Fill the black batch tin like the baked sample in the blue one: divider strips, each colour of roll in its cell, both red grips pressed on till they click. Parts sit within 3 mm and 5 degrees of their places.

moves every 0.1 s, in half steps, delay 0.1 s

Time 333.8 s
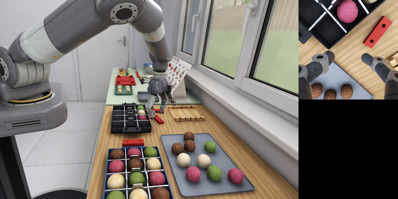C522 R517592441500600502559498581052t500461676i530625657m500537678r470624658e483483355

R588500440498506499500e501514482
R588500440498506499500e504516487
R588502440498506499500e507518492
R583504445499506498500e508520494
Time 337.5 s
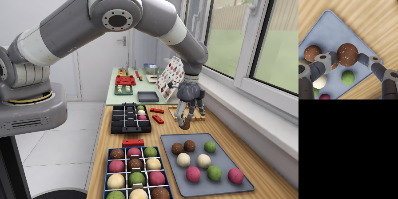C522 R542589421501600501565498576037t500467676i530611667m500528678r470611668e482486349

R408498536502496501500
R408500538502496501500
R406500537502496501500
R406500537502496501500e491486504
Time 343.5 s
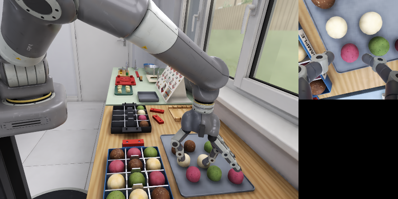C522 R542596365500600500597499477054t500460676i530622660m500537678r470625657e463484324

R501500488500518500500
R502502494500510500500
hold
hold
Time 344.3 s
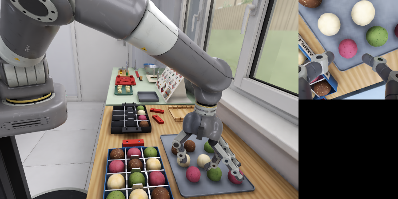C522 R543597362500600500593499463054t500460676i530622660m500537678r470625657e463485323

R501532498
R498520499
hold
hold
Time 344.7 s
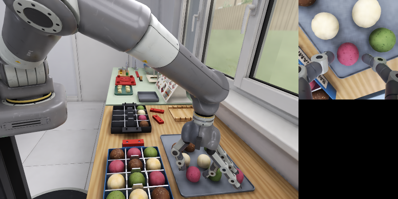C522 R543604362501600500593499463054t500460676i530622660m500537678r470625657e464489322

Rt500504500i500503497m500496500
Rt500512500m500489500
Rm500489500
Rt500512500m500489500
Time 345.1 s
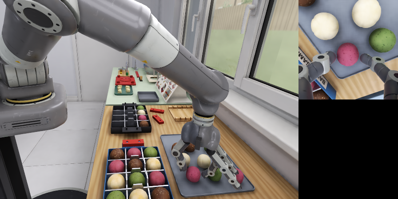C522 R543604362501600500593499463042t500466676i530621660m500531678r470625657e464489322

Rt500500499m500499500
Rt500500499i500501499m500497499r500496503
Ri500499501r500494505
Rt500505499i500498502m500493498r500493506
Ri500498501m500494499r500492506
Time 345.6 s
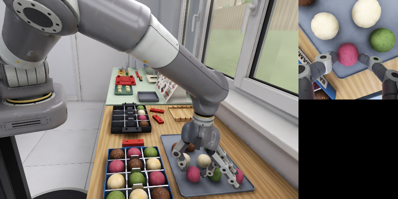C522 R543604362501600500593499463038t500468676i530619662m500529678r470621660e464488322

Ri500498501r500493505
Ri500499501
R500496500i500495504r500496503
R500474500i500495504
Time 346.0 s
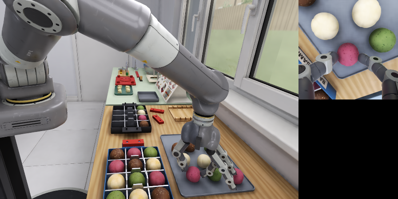C522 R543604362501600500593499463037t500469676i530618663m500529678r470613666e464488322

R499450502i500499501e485476502
R493432508i500501499e480466505
R488432519e480460511
R473454550500502500500i500501499e487464517
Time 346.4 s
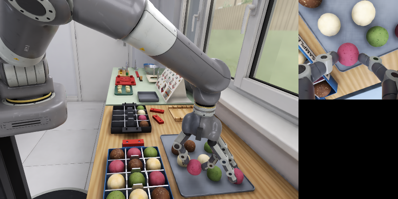C522 R543595363502600500593498463037t500469676i530615665m500529678r470611668e461483323

R456480579500506500500i500499501e496472522
R450494594500506500500e503476526
R447498597499506502500e509480527
R447498597500506500500i500502499e513484529
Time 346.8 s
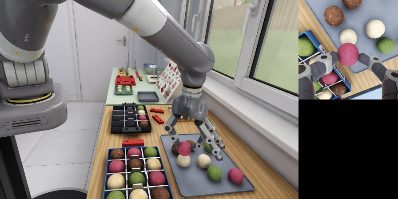C522 R534588378502600500592498460037t500469676i530615665m500529678r470611668e460476327

R448500595500506500500e514484531
R445500597500504500500e519486537
R447500597502506501500e520488537
R447498597502506501500e524490540
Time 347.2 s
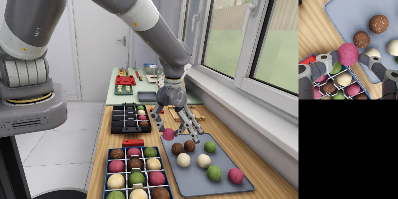C522 R522588399502600498590497456037t500469676i530615665m500529678r470611668e463472335

R448498595500506500500e527492545
R448500595500506500500e527494550
R447500597502504501500e528496554
R447500597502504501500e529498558
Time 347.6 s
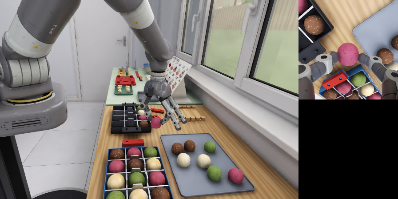C522 R511588420503600498588497452037t500469676i530615665m500529678r470611668e469470345

R448500595500506500500e530500563
R448500595500506500500e531502567
R448498595502506501500e528504568
R448498595502506501500e527506572
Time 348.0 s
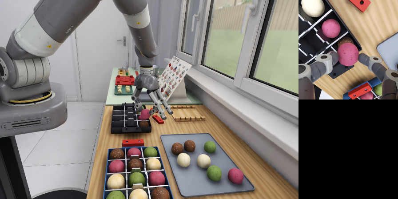C522 R499588441503600498585496448037t500469676i530615665m500529678r470611668e475470360

R445500597500504500500e523508578
R447500597500504500500e520510583
R448500595502506501500e515512584
R448502593502506501500e513514585
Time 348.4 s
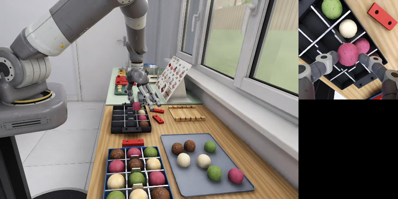C522 R487588463503600497583496445037t500469676i530615665m500529678r470611668e480472378

R452506588501504498500e512518582
R465522563501504498500e513522564
R480536532502502501500e512524539
R493528510
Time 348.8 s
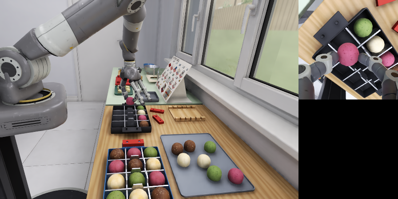C522 R477591481504600497581495441037t500469676i530615665m500529678r470611668e483475396

hold
hold
hold
hold
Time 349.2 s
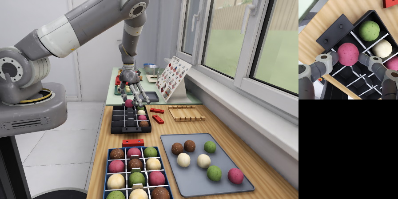C522 R476594482503600498581496441037t500469676i530615665m500529678r470610668e484477398

hold
R504508499500496500500
R506518500500492500500
R504522501500494500500
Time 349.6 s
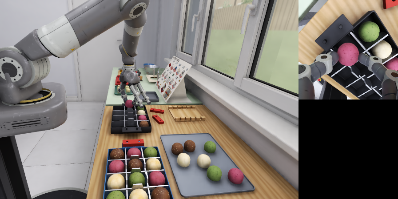C522 R477596482503600498582496443037t500469676i530615665m500529678r470610668e484478398

R502522501500496500500
R502520501
R500518500
R500510500
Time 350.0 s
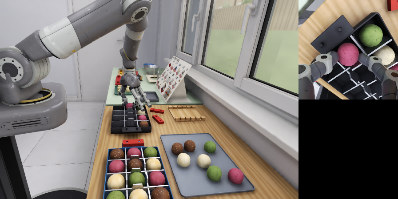C522 R478600482503600498583496445037t500469676i530615665m500529678r470610668e486480399

R500504500
hold
Rt500502500m500495499
Rt500501500i500501500m500498500
Rt500499500i500501500m500501500
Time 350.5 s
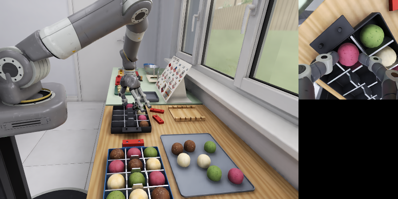C522 R477601482503600498583496445037t500470676i530615665m500530679r470610668e486481400

Rt500497500m500502500
hold
Ri500499501
Rt500497500m500502500
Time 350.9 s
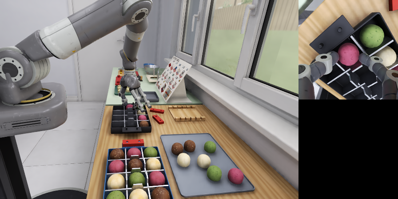C522 R477601482503600498583496445038t500469675i530615665m500531679r470610668e486481400

Rt500496501
hold
R500494500t500495501m500502500
R500488500
Rm500501500
Rt500499500i500505496m500499500r500506496
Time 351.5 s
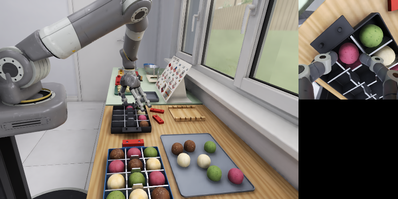C522 R477600482503600498584496445043t500466676i530615665m500533679r470610668e486480399

R500500500t500501500i500507494r500510493
Ri500507494r500511492
Rt500505500i500506494m500495500r500509492
R501502496501500502500t500502499i500505496m500496499r500504496
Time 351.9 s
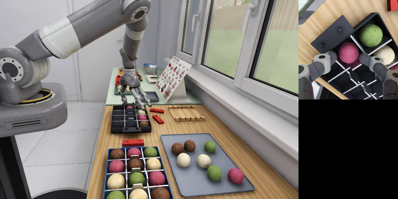C522 R477600482503600498583496445043t500466676i530619662m500532678r470621661e485480399

R502506492503500503500t500502499i500503498m500496499r500501499
Rt500505500i500505495m500494500r500504496
Rt500504500m500496500
Ri500503497m500496500
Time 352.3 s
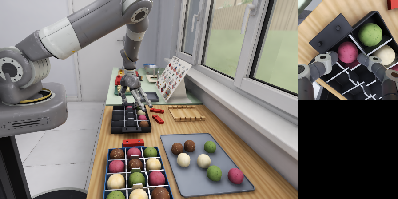C522 R478601481502600499583498445035t500469675i530622660m500527678r470619662e486481397

Rt500504500m500495500
Rt500504500m500495500
Rt500504500m500495500
Rt500504500m500495500
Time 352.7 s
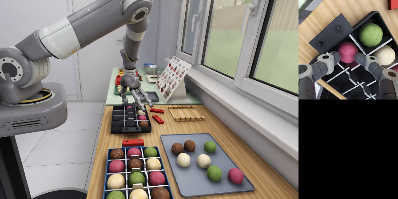C522 R478601481502600499583498445025t500473676i530625657m500522678r470620661e486481397

Rt500504500m500495500
Rt500504500m500495500
Rt500499500m500499499
R499500502t500501500i500497503m500497499r500503497
R499502504i500495504r500502498
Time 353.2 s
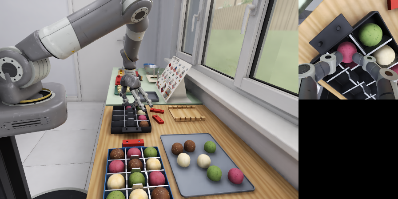C522 R478600481502600499583498445017t500477676i530625657m500518679r470620661e486481397

Rt500502499i500494505m500496499r500501499
Ri500495504r500504497
Rt500499500i500499501m500500499r500505496
Rt500495500i500503497m500506500
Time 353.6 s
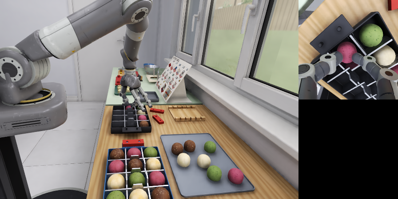C522 R478600482502600499583498445017t500477675i530619661m500517678r470617663e486481398

Rt500493500i500506495m500510500r500505496
Rt500493501m500510501r500504497
hold
Rt500498500m500503500
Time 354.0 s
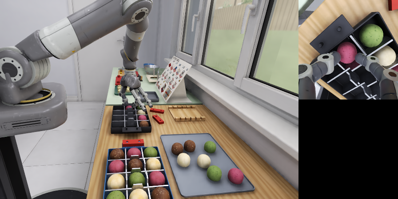C522 R478601482502600499583498445030t500472676i530623658m500525678r470623659e486481398

Rt500499500
hold
hold
R503474497e498492487
R509452490t500496500m500504500
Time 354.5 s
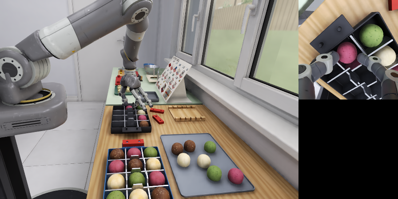C522 R478601482502600499583498445035t500470676i530624657m500528678r470625657e486481398

R531458463t500490500m500510500
R553478438499500502500m500509500
R566490423e497494422
R569496420e497500424
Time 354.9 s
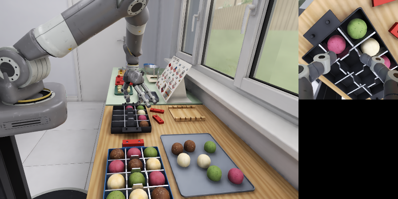C522 R484593475501600499583498445049t500463676i530624657m500535678r470625657e484476388

R568500422e493498431
R568502422e491498437
R568502422e491500439
R568500422e488500442
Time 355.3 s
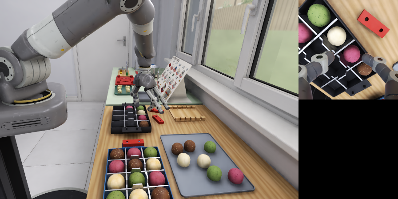C522 R499592457501600500584499445054t500460676i530624657m500537678r470625657e483476372

R568500422e486502446
R568500422e487504451
R569500420e489506453
R569500420e489506457
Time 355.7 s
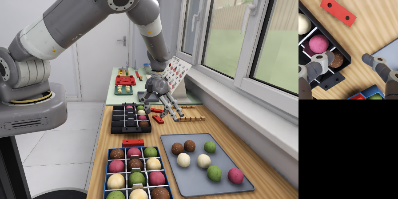C522 R514592440501600500584499445054t500460676i530624657m500538678r470625657e480477360

R568500422e490508462
R568500422e492510464
R566500421e493512467
R566500421e496514472
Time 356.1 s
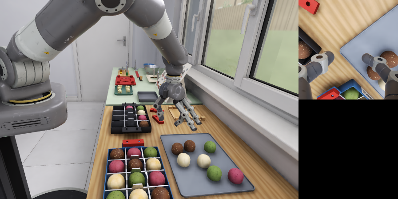C522 R531592420500600500584499445054t500460676i530624657m500538678r470625657e478480349

R568500422e499518475
R565504427500500500500
R550514444
R531522465
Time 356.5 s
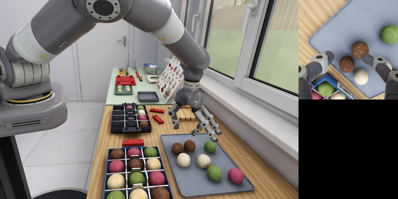C522 R544593405500600500584500445054t500460676i530624657m500538678r470625657e478483344

R513516483
hold
R500500500
hold
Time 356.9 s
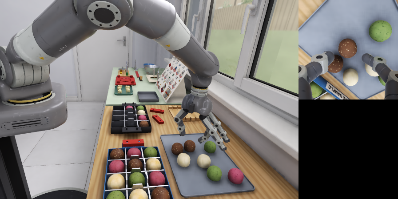C522 R548596400500600500584500445054t500460676i530624657m500538678r470625657e479485343

hold
hold
R498516501
R498532501
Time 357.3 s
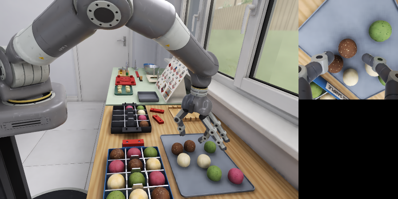C522 R548596401500600500584500445054t500460676i530624657m500538678r470625657e479486344

R500538500
R500534500e509522496
R498520499e506514495
Re501502498
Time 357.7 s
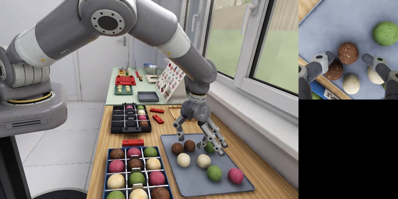C522 R548603401500600500584500445054t500460676i530624657m500538678r470625657e481489344

hold
R500500500t500504500m500496500
Rt500512500m500488500
Rt500512500m500488500
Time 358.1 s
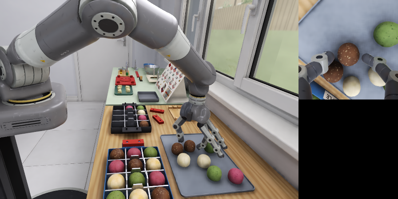C522 R548604401500600500584500445051t500462676i530624657m500536678r470625657e481490343

Rt500512500m500488500
Rt500501499m500498499r500499501
Rt500501499i500495504m500496498r500495505
R500502500i500493506r500493506
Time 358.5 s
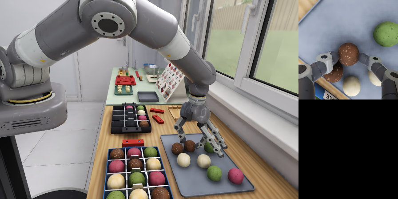C522 R548604401500600500584500445038t500468676i530624658m500529678r470624658e481490343

Rt500505499i500492506m500493498r500493506
Ri500493505r500495504
Ri500493505m500494499r500495503
hold
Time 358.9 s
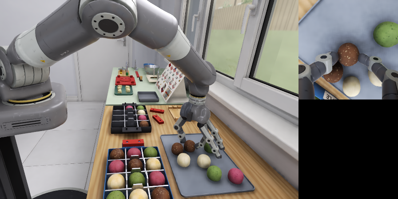C522 R548604401500600500584500445037t500469676i530615664m500529678r470617664e481490343

R500496500i500496503r500496503
R500476500t500504499r500497502
R500452500
R495434503e481466501
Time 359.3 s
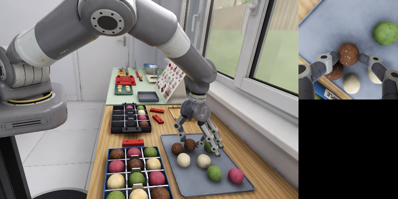C522 R548599401501600500584499445037t500469676i530611667m500529678r470611667e480486344

R486432513500502500500e479464502
R465452536e483464510
R439476559e487468517
R427492573498500499500e492474521
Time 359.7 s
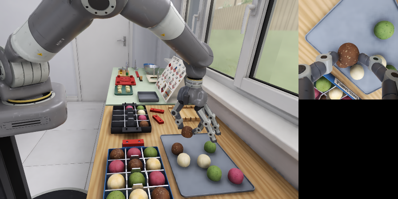C522 R542589406501600500583499444037t500469676i530611668m500529678r470611667e476480344

R425498572498502499500e495478524
R424498574e499480527
R423500573e502482530
R423500573500502500500e503484532
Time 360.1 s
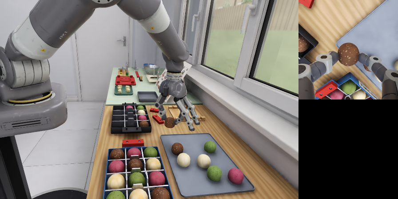C522 R526588422502600499582498443037t500469676i530611668m500529678r470611667e475475349

R423498571e505488535
R425498572e506490537
R424500574502502501500e508490544
R423500573e511492549
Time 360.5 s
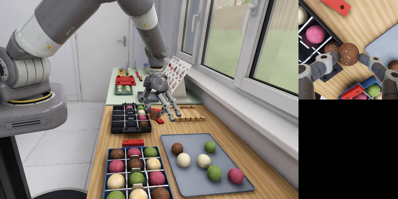C522 R509588438502600498582497442037t500469676i530611668m500529678r470611667e475472357

R423500571500502500500e512494551
R425500572e511496555
R424500574e510498559
R425502572500502500500e511502563
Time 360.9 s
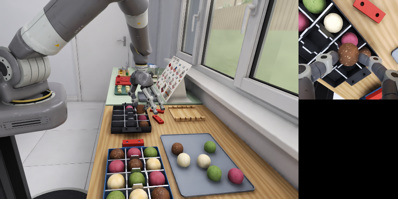C522 R490588456503600498581497441037t500469676i530611668m500529678r470611667e478470373

R429508567e511506563
R451524546
R475536522
R492526506
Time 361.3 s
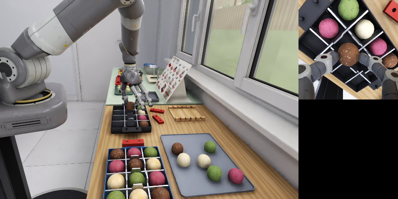C522 R479592466503600497580496440037t500469676i530611668m500529678r470611667e480471383

hold
hold
hold
hold
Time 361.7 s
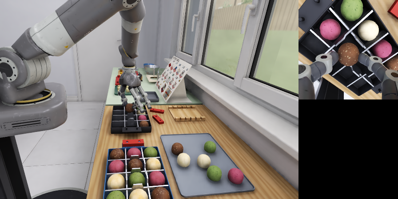C522 R479594467503600498580496440037t500469676i530611668m500529678r470611667e481473385

R502508499
R503518497
R503520497
R501518498
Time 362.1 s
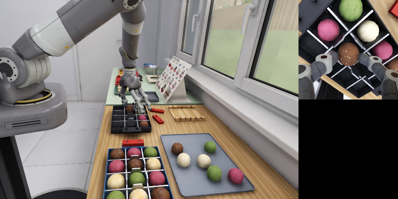C522 R479597466503600498580497440037t500469676i530611668m500529678r470611667e482473385

hold
R500502500t500503499m500495499
Rt500501500m500498500
Rt500499500m500501500
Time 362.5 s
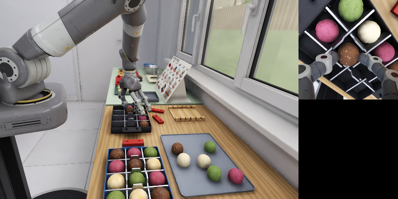C522 R479599466503600498580497440037t500469676i530611668m500529678r470611667e483475386

Rt500498500m500502500
Rt500497500m500502500
Rt500498500i500503498r500503498
Ri500508494r500508494
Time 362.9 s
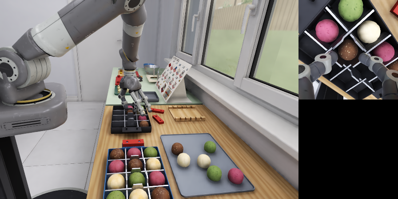C522 R479599466503600498580497440041t500467676i530611668m500531679r470611667e483474386

Ri500511492r500511492
Ri500510492r500510493
Ri500507495r500506495
Ri500504497r500503498
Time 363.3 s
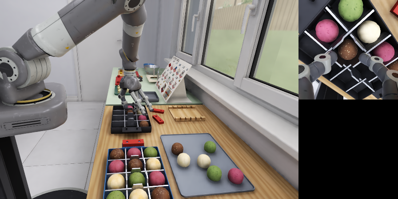C522 R479599466503600498580497440042t500466676i530621660m500532679r470623659e483474386

Rr500502498
hold
R502496499r500502498
R510478493
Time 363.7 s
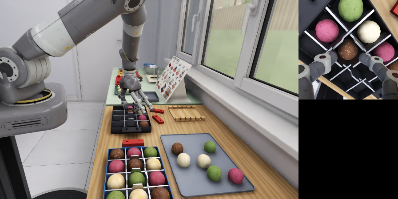C522 R479599466503600498580497440042t500466676i530625657m500532679r470625657e483474386

R521462483t500497500m500503500e489484466
R548470464t500494500m500506500
R574488446m500506499
R585498437501500502500e497506439
